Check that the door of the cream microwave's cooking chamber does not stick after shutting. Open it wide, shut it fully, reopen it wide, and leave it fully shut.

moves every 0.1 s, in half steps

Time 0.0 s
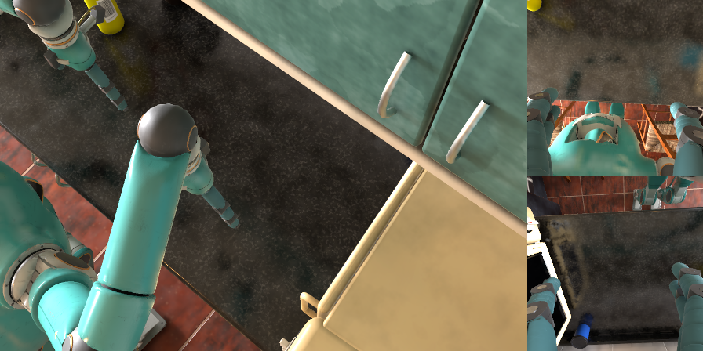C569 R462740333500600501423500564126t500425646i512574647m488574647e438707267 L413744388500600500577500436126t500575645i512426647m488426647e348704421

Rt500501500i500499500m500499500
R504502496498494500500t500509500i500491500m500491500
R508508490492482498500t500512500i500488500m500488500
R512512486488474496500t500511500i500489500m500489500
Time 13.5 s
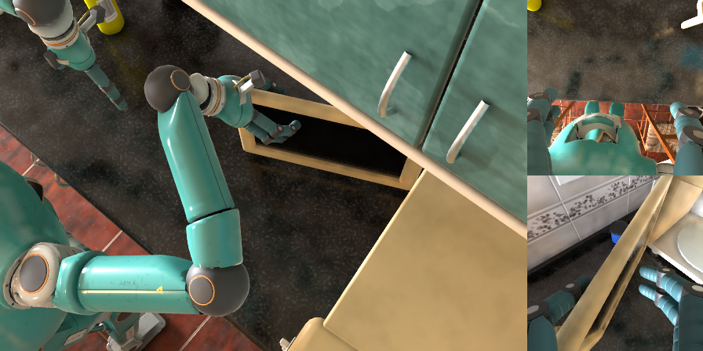C569 R496749371570569520527500404057t500463645i512536646m488536646e472731294 L413744388500600500577500436126t500575645i512426647m488426647e348704421

R493500394498482508500
R503500394498484506500
R511500396498488506500
R521500398498494504500
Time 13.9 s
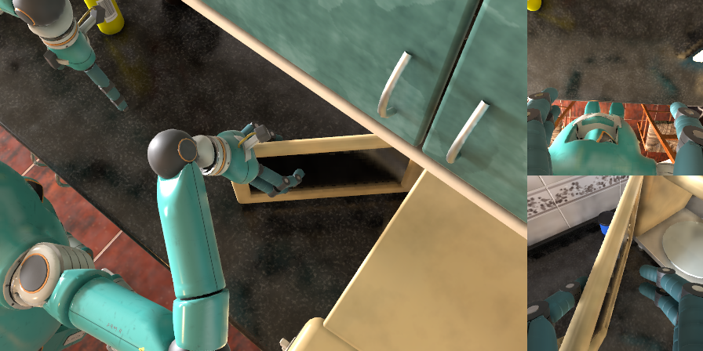C569 R497749348564572526538500407057t500463645i512536646m488536646e465736267 L413744388500600500577500436126t500575645i512426647m488426647e348704421

R531500400498498502500
R539500404
R547500407500500502500
R549500419e463524452
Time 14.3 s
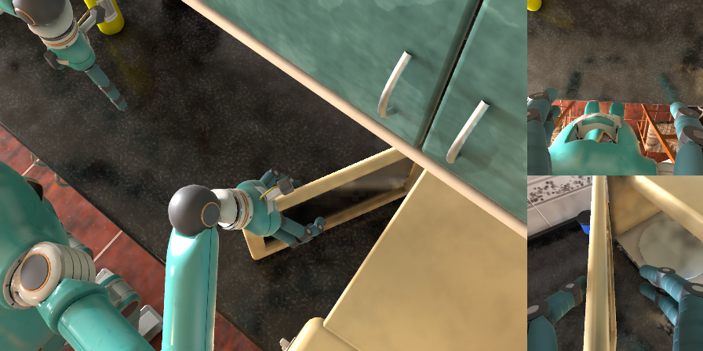C569 R506749327563573526538500408057t500463645i512536646m488536646e454742250 L413744388500600500577500436126t500575645i512426647m488426647e348704421

R547498431498500502500
R539490452498494502500
R526478470500492502500
R508456486500498500500
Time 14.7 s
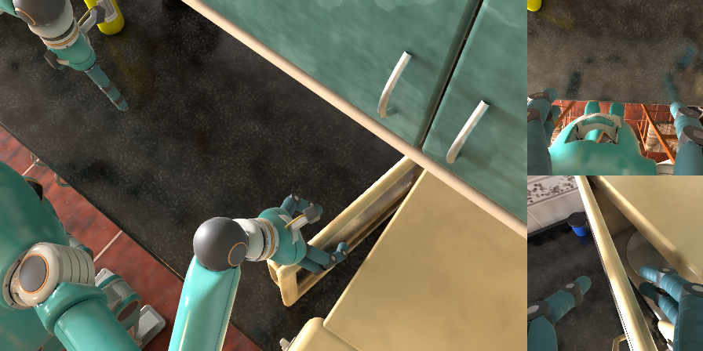C569 R513745318561574529542500409057t500463645i512536646m488536646e450745245 L413744388500600500577500436126t500575645i512426647m488426647e348704421

R490440500498508502500
R468446518498518504500
R448464535498522504500
R430488543498518502500
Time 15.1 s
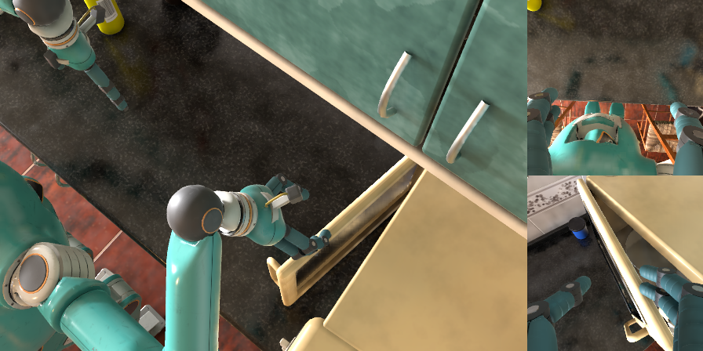C569 R505736322563575520530500405057t500463645i512536646m488536646e457740253 L413744388500600500577500436126t500575645i512426647m488426647e348704421

R422508545498512502500
R434530535498508502500
R456548522500504502500
R484562500e484516472
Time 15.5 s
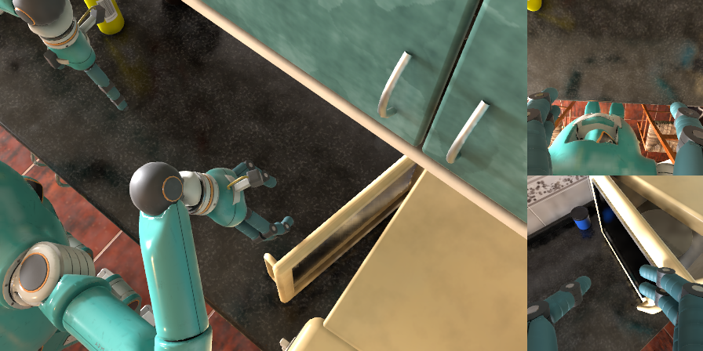C569 R492744329563576516526499403057t500463645i512536646m488536646e459738257 L413744388500600500577500436126t500575645i512426647m488426647e348704421

R510564480e472524456
R526546466500498502500e465524452
R534526458500496502500e466520458
R536512458500494500500
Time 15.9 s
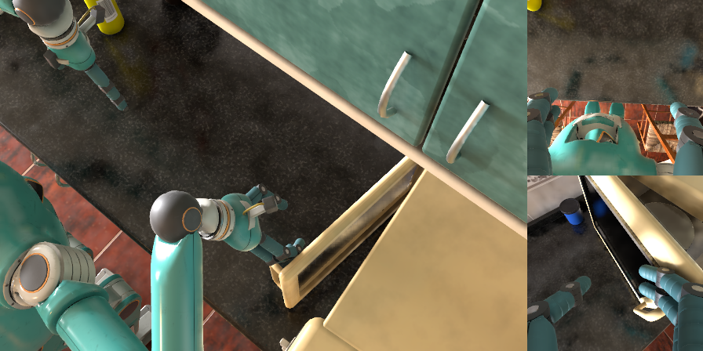C569 R498752321562577517527500404056t500463645i512536646m488536646e452743248 L413744388500600500577500436126t500575645i512426647m488426647e348704421

R536506460500494500500
R534502462500494500500
R528500468500496500500
R524500474500496500500
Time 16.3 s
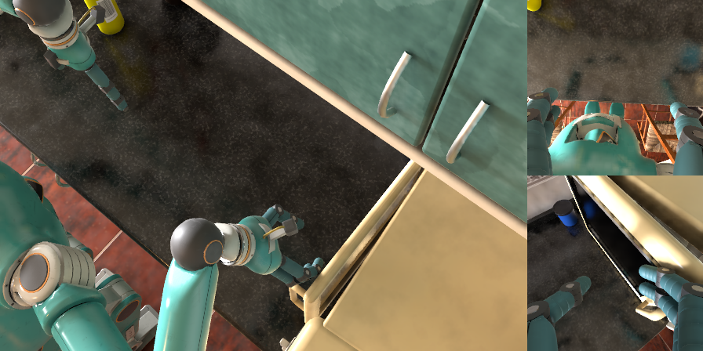C569 R505753314561577520531500405056t500463645i512536646m488536646e447746242 L413744388500600500577500436126t500575645i512426647m488426647e348704421

R522500478
R520500480500498500500
R522500482
R524502484i500506501e500508498
